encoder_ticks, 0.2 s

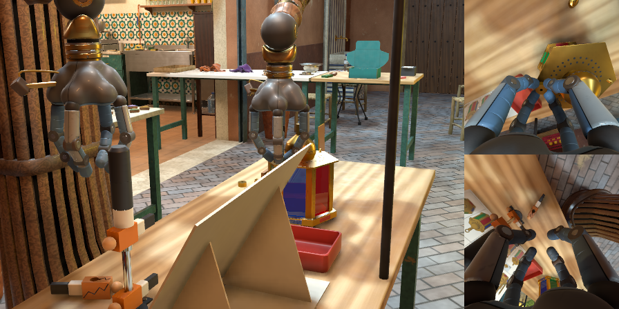R joints 89 89 -118 133 69 -71 -56, 416 -427 238, 0 0 -100, -25 97 0, 40, tips 0 -30 179, 29 0 179, 0 29 179, -30 0 179. L joints 20 83 -115 98 79 -66 10, 607 -10 173, 0 0 -100, -31 95 0, 19, tips 0 18 178, 19 0 178, -1 -20 179, -19 0 179. Torso joints 521. Base. Camera 1033 -1124 474, -43 87 -24, 90 44 -2
3059,3061,707,3566,2833,1242,1410,40,0,-30,179,29,0,179,0,29,179,-30,0,179,2275,2998,738,3163,2947,1294,2159,19,0,18,178,19,0,178,-1,-20,179,-19,0,179,521,0,0,2048

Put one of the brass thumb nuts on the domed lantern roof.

3058,3061,707,3566,2833,1242,1410,40,0,-30,179,30,0,179,0,30,179,-30,0,179,2275,2997,736,3161,2947,1294,2152,5,0,17,177,17,0,177,-1,-18,177,-17,0,177,521,0,0,2048
